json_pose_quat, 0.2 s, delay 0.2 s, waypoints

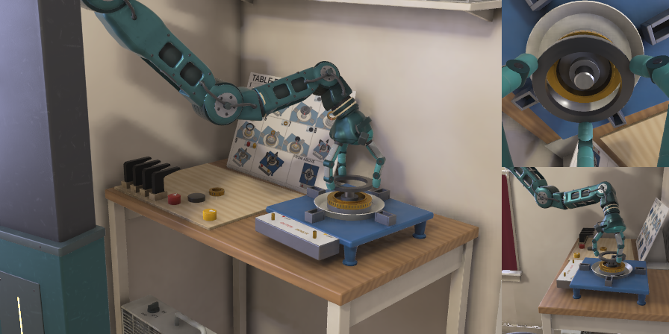R 523 -328 137, 0 -1 -100, -18 98 -1, 101, tips 0 -61 152, 50 29 152, -50 29 152. Base. Camera -923 -949 646, 81 50 -29, 52 -85 0
{"arm": {"position": [0.523, -0.328, 0.137], "rotation": [0.000, 0.091, -0.996, 0.004], "gripper": 0.101, "thumb": [0.000, -0.061, 0.152], "index": [0.050, 0.029, 0.152], "middle": [-0.050, 0.029, 0.152]}, "base": [0.000, 0.000, 0.000]}

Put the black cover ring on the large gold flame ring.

{"arm": {"position": [0.523, -0.327, 0.129], "rotation": [-0.001, 0.098, -0.995, 0.008], "gripper": 0.087, "thumb": [0.000, -0.050, 0.152], "index": [0.032, 0.019, 0.150], "middle": [-0.033, 0.019, 0.150]}, "base": [0.000, 0.000, 0.001]}
